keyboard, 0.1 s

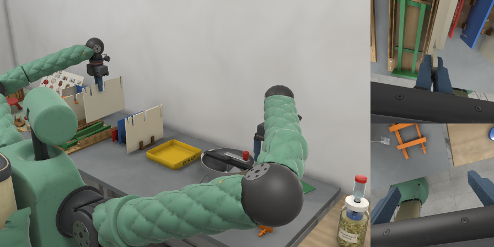R 271 618 1150, 0 100 0, 73 0 -68, 110. L -429 637 1971, 2 100 2, 76 0 -65, 6. Base. Camera 1736, 0 39 92, 100 1 0

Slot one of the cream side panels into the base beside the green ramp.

L> a20 f7 w8 x6
